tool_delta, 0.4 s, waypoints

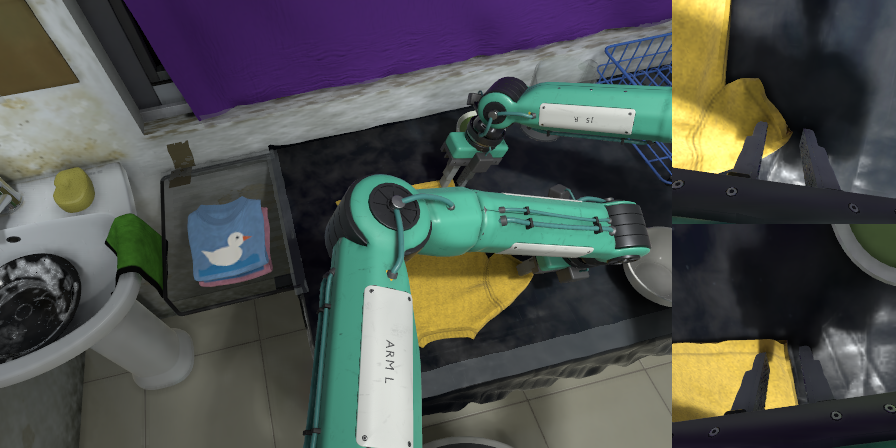R 203 763 571, -26 96 -7, 94 27 21, 30. L 322 764 367, -20 96 21, 97 17 18, 33. Base. Camera 1536, -5 85 53, 100 6 0

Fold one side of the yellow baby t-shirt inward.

R500498505500500500485 L500497502500500500482 B500500500
